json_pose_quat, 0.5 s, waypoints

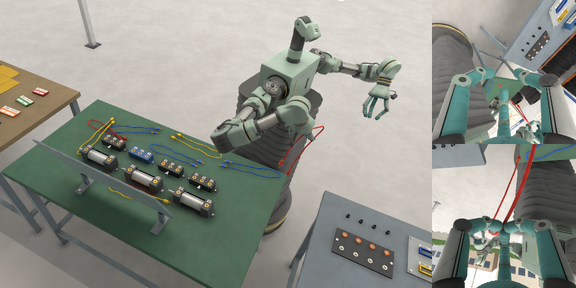R 284 -285 407, 5 58 -81, -94 30 16, 2, tips 0 -11 133, 7 5 132, -6 5 131. L 432 152 327, 19 -51 -84, 96 -10 27, 40, tips 0 28 147, 24 -14 147, -24 -14 147. Base. Camera 567 -1232 1234, -43 55 -71, 75 66 6
{"right": {"position": [0.284, -0.285, 0.407], "rotation": [0.195, -0.542, 0.783, 0.235], "gripper": 0.002, "thumb": [0.000, -0.011, 0.133], "index": [0.007, 0.005, 0.132], "middle": [-0.006, 0.005, 0.131]}, "left": {"position": [0.432, 0.152, 0.327], "rotation": [0.266, 0.734, 0.617, -0.097], "gripper": 0.040, "thumb": [0.000, 0.028, 0.147], "index": [0.024, -0.014, 0.147], "middle": [-0.024, -0.014, 0.147]}, "base": [0.000, 0.000, 0.000]}

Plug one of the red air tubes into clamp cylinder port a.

{"right": {"position": [0.411, -0.206, 0.420], "rotation": [0.273, -0.615, 0.693, 0.257], "gripper": 0.000, "thumb": [0.000, -0.006, 0.129], "index": [0.003, 0.002, 0.128], "middle": [-0.003, 0.002, 0.129]}, "left": {"position": [0.431, 0.152, 0.327], "index": [0.025, -0.014, 0.147]}}
